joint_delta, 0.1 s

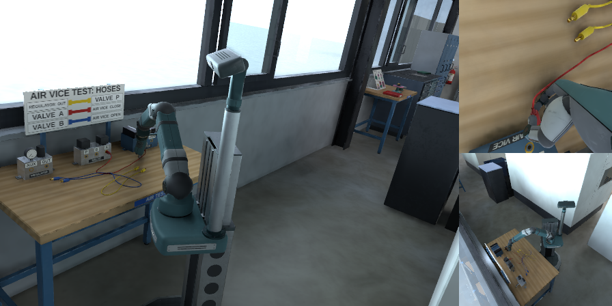R joints 81 45 77 32 -146, 139 -703 28, -21 -84 -50, 39 40 -83, 5, tips 18 30 106, 19 56 107, 7 45 63. Torso joints 544. Base. Camera 319 1305 861, -30 -88 -36, -95 27 15

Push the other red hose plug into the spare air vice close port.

R506520459516501497t500501499i501496498m500500500 B500500500
